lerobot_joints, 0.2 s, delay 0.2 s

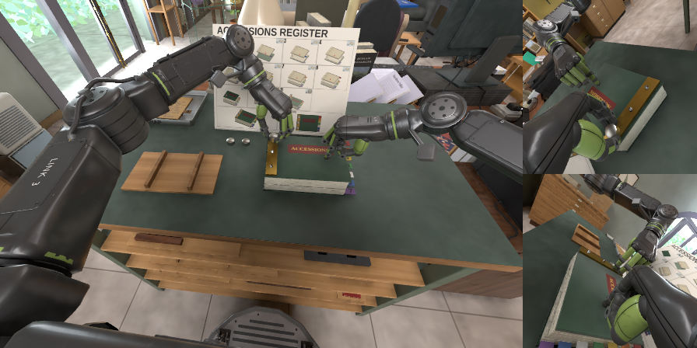R joints 81 53 -80 96 126 -49 -50, 496 -116 69, 8 35 -93, 20 91 36, 0, tips 21 44 80, 17 49 125, 6 44 75, -10 40 66, -20 34 61. L joints 92 16 -82 53 121 -86 -71, 545 32 80, 0 0 -100, 34 94 0, 16, tips 16 -32 124, 23 -62 125, 6 -65 125, -10 -42 56, -22 -42 51. Torso joints 326. Base. Head 7 49. Camera 99 8 432, 65 8 -75, 12 -99 0
{"right_j1.pos": 81.4, "right_j2.pos": 53.3, "right_j3.pos": -79.8, "right_j4.pos": 95.8, "right_j5.pos": 125.9, "right_j6.pos": -49.4, "right_j7.pos": -50.3, "right_grip.pos": 0, "right_thumb_x.pos": 21.1, "right_thumb_y.pos": 44.1, "right_thumb_z.pos": 80.2, "right_index_x.pos": 16.9, "right_index_y.pos": 49.5, "right_index_z.pos": 125.0, "right_middle_x.pos": 6.0, "right_middle_y.pos": 43.6, "right_middle_z.pos": 74.6, "right_ring_x.pos": -10.3, "right_ring_y.pos": 39.9, "right_ring_z.pos": 65.9, "right_little_x.pos": -20.5, "right_little_y.pos": 34.3, "right_little_z.pos": 60.8, "left_j1.pos": 91.7, "left_j2.pos": 15.6, "left_j3.pos": -81.7, "left_j4.pos": 53.0, "left_j5.pos": 121.1, "left_j6.pos": -86.1, "left_j7.pos": -71.4, "left_grip.pos": 17, "left_thumb_x.pos": 15.9, "left_thumb_y.pos": -32.3, "left_thumb_z.pos": 123.6, "left_index_x.pos": 23.4, "left_index_y.pos": -62.3, "left_index_z.pos": 125.0, "left_middle_x.pos": 5.7, "left_middle_y.pos": -64.6, "left_middle_z.pos": 125.4, "left_ring_x.pos": -9.8, "left_ring_y.pos": -42.4, "left_ring_z.pos": 55.9, "left_little_x.pos": -22.0, "left_little_y.pos": -41.8, "left_little_z.pos": 51.2, "t1.pos": 326.4, "forward.pos": 0.0, "left.pos": 0.0, "turn_left.pos": 0.0, "pan.pos": 6.9, "tilt.pos": 48.8}

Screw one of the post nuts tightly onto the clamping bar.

{"right_j1.pos": 80.9, "right_j2.pos": 53.1, "right_j3.pos": -80.6, "right_j4.pos": 95.8, "right_j5.pos": 125.2, "right_j6.pos": -49.3, "right_j7.pos": -50.4, "right_grip.pos": 0, "right_thumb_x.pos": 21.0, "right_thumb_y.pos": 43.9, "right_thumb_z.pos": 79.9, "right_index_x.pos": 17.0, "right_index_y.pos": 47.8, "right_index_z.pos": 124.8, "right_middle_x.pos": 5.8, "right_middle_y.pos": 43.1, "right_middle_z.pos": 74.0, "right_ring_x.pos": -10.1, "right_ring_y.pos": 40.1, "right_ring_z.pos": 66.3, "right_little_x.pos": -20.2, "right_little_y.pos": 34.2, "right_little_z.pos": 60.8, "left_j1.pos": 92.7, "left_j2.pos": 3.4, "left_j3.pos": -80.5, "left_j4.pos": 30.4, "left_j5.pos": 120.4, "left_j6.pos": -103.9, "left_j7.pos": -96.6, "left_grip.pos": 1, "left_thumb_x.pos": 13.2, "left_thumb_y.pos": -45.1, "left_thumb_z.pos": 119.5, "left_index_x.pos": 22.8, "left_index_y.pos": -54.7, "left_index_z.pos": 122.1, "left_middle_x.pos": 5.7, "left_middle_y.pos": -55.7, "left_middle_z.pos": 122.0, "left_ring_x.pos": -9.9, "left_ring_y.pos": -42.6, "left_ring_z.pos": 55.7, "left_little_x.pos": -21.7, "left_little_y.pos": -41.8, "left_little_z.pos": 51.2, "t1.pos": 326.4, "forward.pos": 0.1, "left.pos": 0.1, "turn_left.pos": 0.0, "pan.pos": 6.9, "tilt.pos": 48.8}
